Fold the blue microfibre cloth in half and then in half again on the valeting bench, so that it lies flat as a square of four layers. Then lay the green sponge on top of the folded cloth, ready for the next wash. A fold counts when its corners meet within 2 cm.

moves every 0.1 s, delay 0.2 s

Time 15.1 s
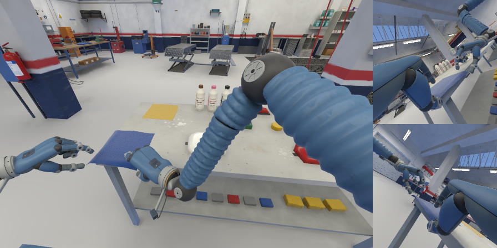C535 R438642363444568548448426543037t527531698i527619700m511570620r482565607e550533331 L376637369557567548448574458038t526469698i527381699m511430620r482435607e337606224

R490507512e518533505 L514520511e506511519
R490503512e514524503 L516511514e503506519
R492500510e511518502 L515504513e503505517
R494498507e508516501 L513500510
R496498503e507511501 L508498506
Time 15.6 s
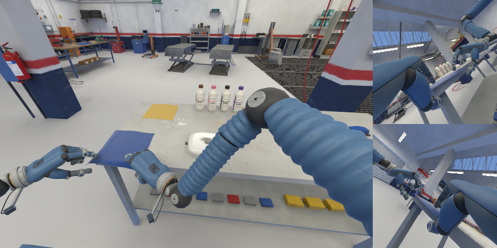C535 R434647367443564550451424542037t527531698i527619700m511570620r482565607e558546333 L380646372560564549451577460038t526469698i527381699m511430620r482435607e340612228

Re502508500 L505497502
hold
hold
hold
hold
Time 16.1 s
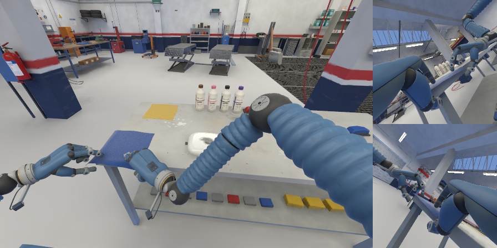C535 R433648369442564550451423542037t527531698i527619700m511570620r482565607e560549334 L382647374559564549450577460038t526469698i527381699m511430620r482435607e341612230

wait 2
L501497498
R501498499 L501496498
hold
L501496498
hold
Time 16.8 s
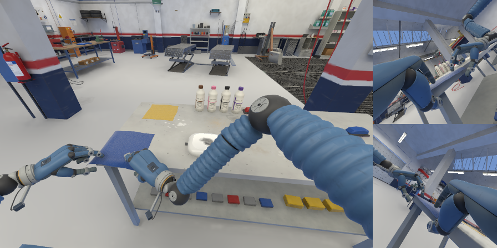C535 R433648369442564550451423542037t527531698i527619700m511570620r482565607e560550334 L383647374559564549450577459038t526469698i527381699m511430620r482435607e341612229

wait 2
R501496498t500507500i500495500 L501497499t500493500i500503501
R502494498 L500496500
R503492497t500507500i500495500 L499494499t500493500i500504500
R503491497t499505500i500495500 L499492498t500494500i500506500
R503491497t499505500i500495500 L498491497t500495500i501506500
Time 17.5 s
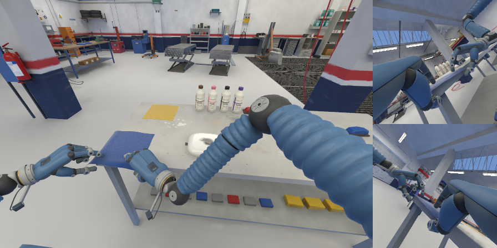C535 R433647369442564550451423542029t527537698i527616700m511570620r482565607e560549334 L383647374559564549450577459031t526463698i527383700m511430620r482435607e340612230

R503490498t500504500i500495500 L499490497t500495500i500506500
R503490498t500504500i500494500 L498490497t500496500i500506500
R503490497t500504500i500494500 L498490497t500496500i500506500
R503491497t500504500i501494500 L498490497t500496500i501506500
R503491497t500504500i501494500 L499490497t500496500i501506500
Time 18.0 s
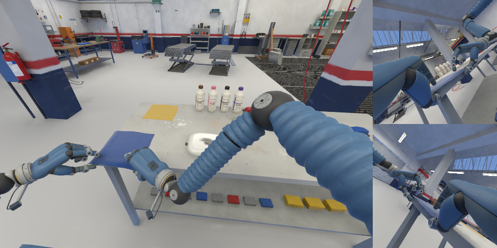C535 R434645368442564550451424542019t526544698i528608700m511570620r482565607e561546334 L382644374559564549450577459019t526456698i528391700m511430620r482435607e339610229

R503491497t500504500i501494500 L499490497t500496500i501506500
R503490497t500504500i500494500 L499490497t500496500i500506500
R503490497t500504500i500494500 L499490497t500496500i501506500
R503490497t500504500i501494500 L499490497t500496500i501506500
R503491497t500504500i501494500 L499491497t500496500i501506500
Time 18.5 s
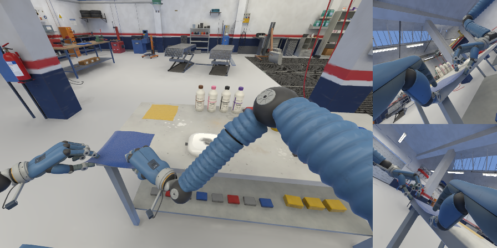C535 R435642367442564550451424542008t527551698i529599700m511570620r482565607e562543334 L381641373559564549450577459008t527449698i529401700m511430620r482435607e338609228

R503491497t500504500i501494500 L499491497t499496500i500506500
R502491498t499504500i500494500 L500491498t499496500i500506500
R501492498t499504500i500494500 L501491499t500495500i501506500
R500494499t500505500i501494500 Lt500495500i501506500
R499498500t500505500i501494499 L502496500t500495500i501506500
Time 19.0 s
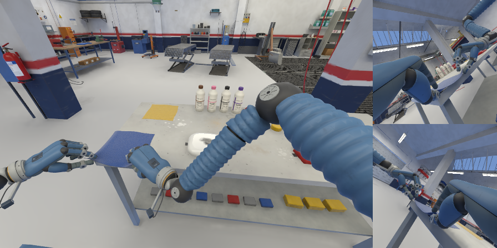C535 R435639367442564550451423542000t526557698i530589701m510570620r482565607e563540334 L380638372559564549450577459000t526443698i530410701m511430620r482435607e337607227

R499500501t500505500i501494499 L502499500t500495500i501507499
R499501501t500506500 L503500500t500494500
R500500500t500507500 Lt500498499i500503499
R501497500t501514496i502486496m500500498r500500498 L502497500t501486495i502514495m500500498r500500498
R501492502t502526491i504473490m500499495r500500495 L502492502t503475491i504526490m500501495r500500495
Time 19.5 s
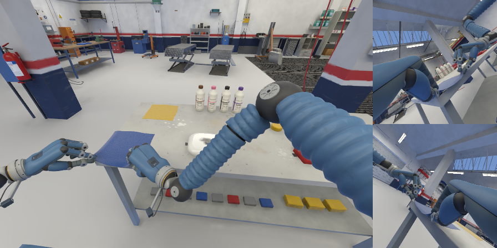C535 R435638367442564550451424542000t526560699i530586701m510570620r482565607e563541334 L380638373559564549450577459000t526439699i531415701m511430620r482435607e337607227

R502486505t504535486i507464485m500499495 L502486505t504466487i506534486m500501495
R502478509m500500495r500500495 L502478508m500500495r500500495
R502473511m501500495r500500495 L502472511m500500495r500500495e494492515
R502470513m501500495r500500495 L502469513t504464486i506532486m500500495r500499495e494491516
R502470512m500500495r500501496 L502470512m500500495r500499496e494492516
